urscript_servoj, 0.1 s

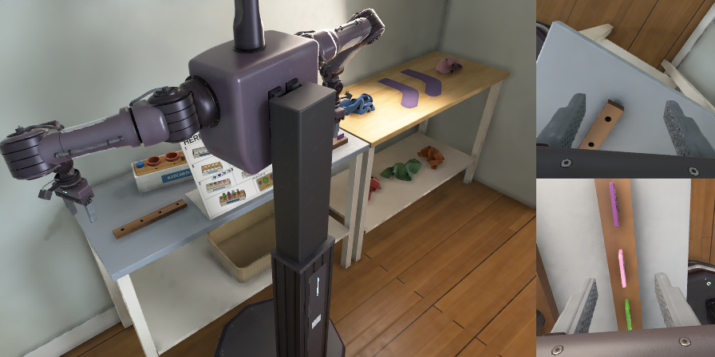R joints 54 97 -102 84 -43 9 2, 238 -618 86, 0 1 -100, -98 19 0, 54. L joints 80 64 -101 91 -70 -5 43, 463 367 157, 0 0 -100, 96 28 0, 75. Torso joints 868. Base. Camera -640 667 985, 56 -58 -59, -73 -68 -4
servoj([0.9386, 1.6901, -1.7752, 1.4674, -0.7454, 0.1515, 0.0266]) # right
rq_move(129) # right
servoj([1.3928, 1.1121, -1.7556, 1.5873, -1.2227, -0.0829, 0.7485]) # left
rq_move(82) # left
set_torso([0.868])
set_base([0.000, 0.000, 0.0000])

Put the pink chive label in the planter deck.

servoj([0.9280, 1.6777, -1.7848, 1.4472, -0.7243, 0.1540, 0.0137]) # right
rq_move(205) # right
servoj([1.3926, 1.1130, -1.7558, 1.5877, -1.2222, -0.0830, 0.7480]) # left
set_base([0.000, 0.000, 0.0001])
